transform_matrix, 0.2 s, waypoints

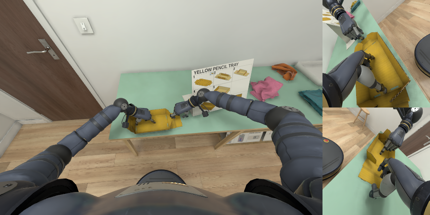R 495 -112 25, -1 6 -100, -14 99 6, 28, tips 16 17 107, 16 77 108, 6 44 74, -10 40 66, -22 39 60. L 462 98 12, 0 2 -100, -14 99 2, 71, tips 15 12 123, 15 -104 124, 6 -44 75, -10 -40 66, -22 -39 60. Base. Head 0 55. Camera 121 0 675, 57 0 -82, 0 -100 0
right matrix: -0.991 -0.136 -0.009 0.495 -0.136 0.989 0.060 -0.112 0.001 0.061 -0.998 0.025; gripper: 0.028; thumb: 0.016 0.017 0.107; index: 0.016 0.077 0.108; middle: 0.006 0.044 0.074; ring: -0.010 0.040 0.066; little: -0.022 0.039 0.060
left matrix: -0.990 -0.141 0.003 0.462 -0.141 0.990 0.016 0.098 -0.005 0.015 -1.000 0.012; gripper: 0.071; thumb: 0.015 0.012 0.123; index: 0.015 -0.104 0.124; middle: 0.006 -0.044 0.075; ring: -0.010 -0.040 0.066; little: -0.022 -0.039 0.060
base: 0.000 0.000 0.000
head: 0.000 0.960

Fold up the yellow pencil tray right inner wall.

right matrix: -0.991 -0.135 -0.010 0.495 -0.136 0.989 0.065 -0.113 0.001 0.065 -0.998 0.013; gripper: 0.029; thumb: 0.016 0.016 0.107; ring: -0.010 0.041 0.066; little: -0.021 0.039 0.060
left matrix: -0.990 -0.141 -0.003 0.461 -0.141 0.989 0.032 0.100 -0.002 0.032 -0.999 -0.001; index: 0.015 -0.105 0.124; ring: -0.010 -0.040 0.065; little: -0.021 -0.039 0.060
head: -0.002 0.959
